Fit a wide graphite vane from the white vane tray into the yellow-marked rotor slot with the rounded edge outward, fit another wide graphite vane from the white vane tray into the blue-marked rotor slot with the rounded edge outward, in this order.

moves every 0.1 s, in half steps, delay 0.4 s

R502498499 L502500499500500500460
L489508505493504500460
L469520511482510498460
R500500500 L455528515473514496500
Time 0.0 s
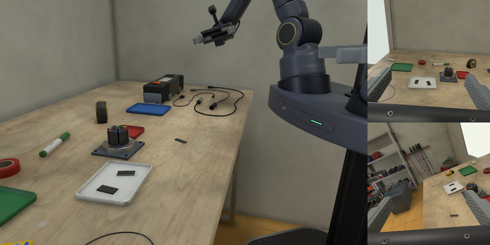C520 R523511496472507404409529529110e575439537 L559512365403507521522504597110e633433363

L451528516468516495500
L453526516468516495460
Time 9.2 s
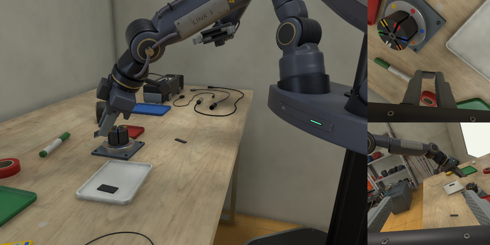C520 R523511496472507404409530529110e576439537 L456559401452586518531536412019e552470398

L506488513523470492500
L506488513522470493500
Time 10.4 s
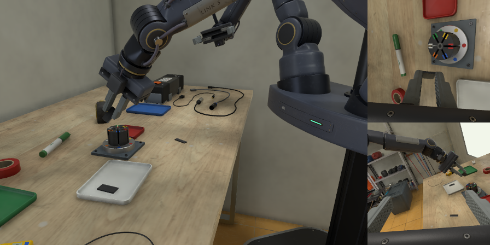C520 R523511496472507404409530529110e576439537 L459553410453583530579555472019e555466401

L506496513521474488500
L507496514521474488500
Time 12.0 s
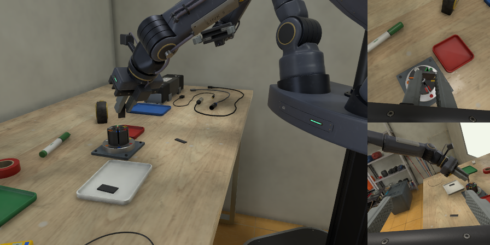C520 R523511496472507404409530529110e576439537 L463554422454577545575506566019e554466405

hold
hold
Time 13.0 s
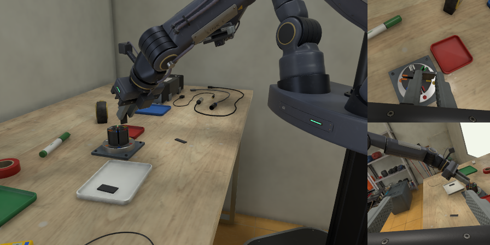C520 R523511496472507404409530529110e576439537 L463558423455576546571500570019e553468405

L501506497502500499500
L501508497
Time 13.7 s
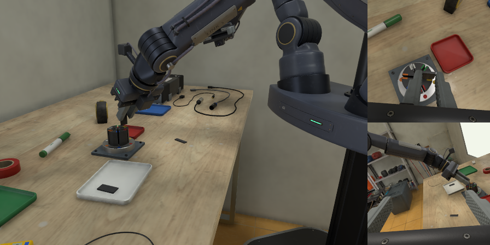C520 R523511496472507404409530529110e576439537 L463559423455576547571499570019e553469404

hold
L501502502
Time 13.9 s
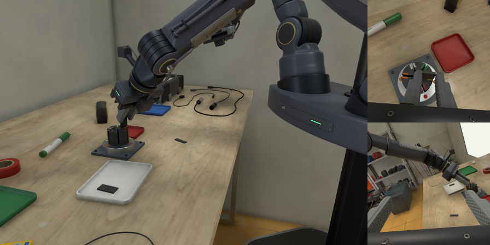C520 R523511496472507404409530529110e576439537 L463561423455576547571499570019e552469404

hold
hold
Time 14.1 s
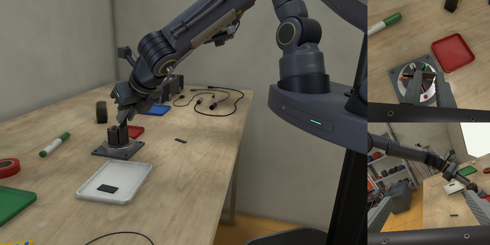C520 R523511496472507404409530529110e576439537 L463561423455576547571499570019e552470404

L500498500
L502500499
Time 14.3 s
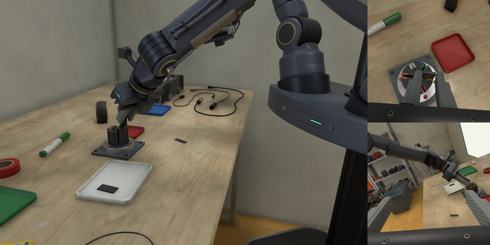C520 R523511496472507404409530529110e576439537 L463561423455576547571499570019e552470404

hold
L503502498
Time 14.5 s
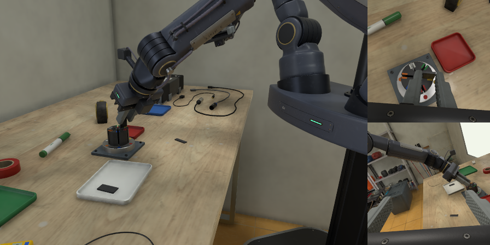C520 R523511496472507404409530529110e576439537 L463562423455576546571499570019e552470404

L503504498
L502506496
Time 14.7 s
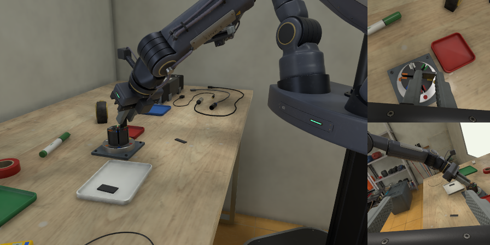C520 R523511496472507404409530529110e576439537 L463561423455576546571499570019e552470404

L502506496
L502508499
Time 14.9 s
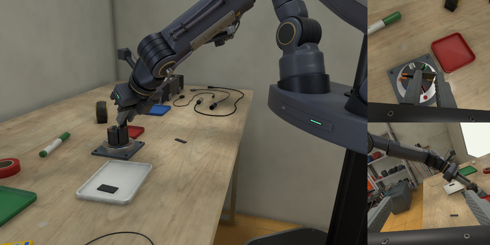C520 R523511496472507404409530529110e576439537 L463562423455576547571499570019e552470404

L502506499
hold
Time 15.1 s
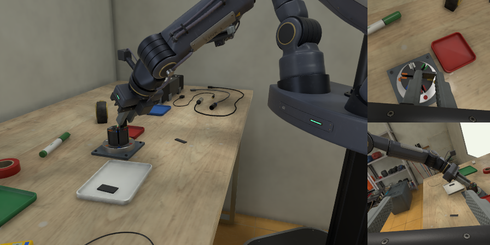C520 R523511496472507404409530529110e576439537 L463562423455576547571499570019e552471404

L503500498
hold
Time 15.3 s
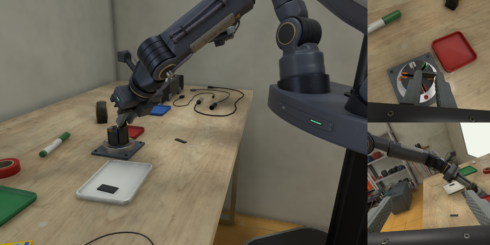C520 R523511496472507404409530529110e576439537 L463563423455576547571499570019e551471404

hold
L503500498487500492508
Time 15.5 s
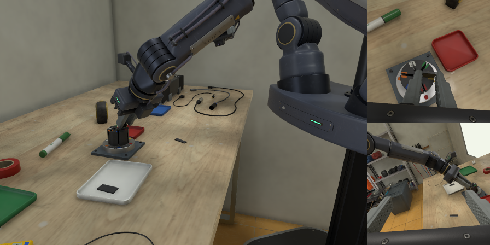C520 R523511496472507404409530529110e576439537 L463564423455576547571499570019e551472404

L504500499475500480500
L504500499470498477500
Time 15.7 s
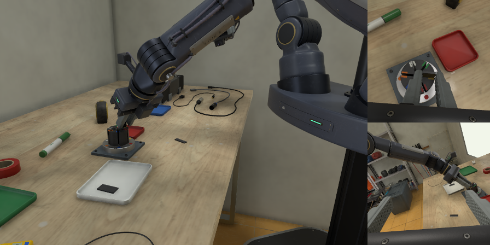C520 R523511496472507404409530529110e576439537 L463564423455576547571499570019e551472403

L504502499470498477500
L503502498470498477508
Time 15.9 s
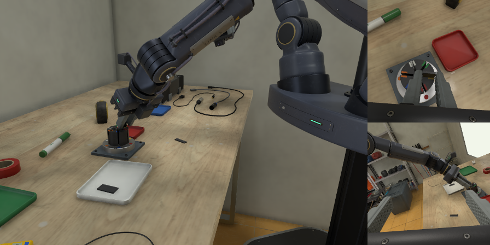C520 R523511496472507404409530529110e576439537 L463564423455576547571499570019e551472403

L504502499471498478500
L503504501471500478500
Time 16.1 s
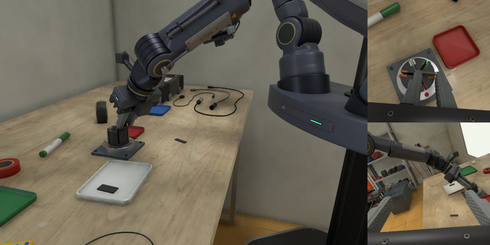C520 R523511496472507404409530529110e576439537 L463565423461583540571500570019e551473410

L503504501471500478500
L502504499475498480508
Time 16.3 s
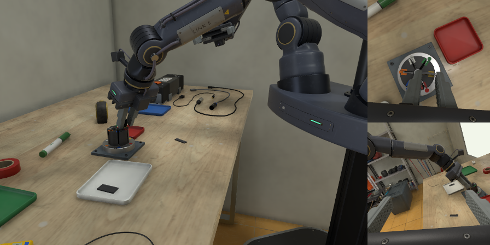C520 R523511496472507404409530529110e576439537 L463565423468590530571502570019e551476416

L502504499480498484500
L504504499484498487500
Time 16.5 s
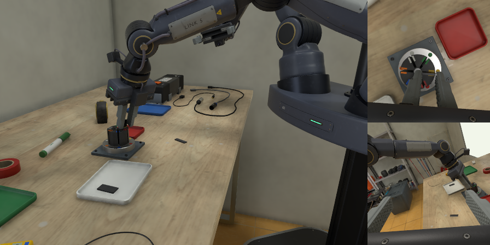C520 R523511496472507404409530529110e576439537 L463565423476595519571504571019e550481421

L504502499489500491500
hold
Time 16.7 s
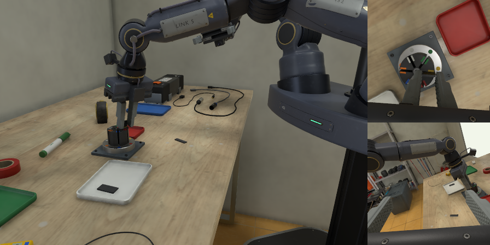C520 R523511496472507404409530529110e576439537 L464566423486599506571506570019e548492422

hold
L504500499
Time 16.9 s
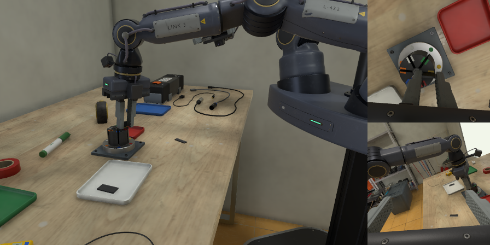C520 R523511496472507404409530529110e576439537 L463566423491600500571507570019e547495421

hold
hold
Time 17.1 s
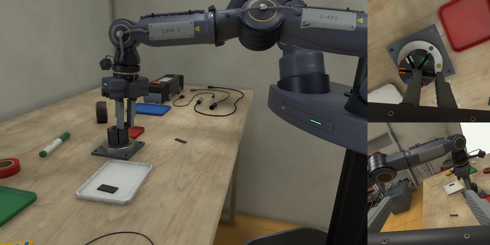C520 R523511496472507404409530529110e576439537 L464567423495600495571508570019e545503417

L504500499501500502510
L504500499501500502504
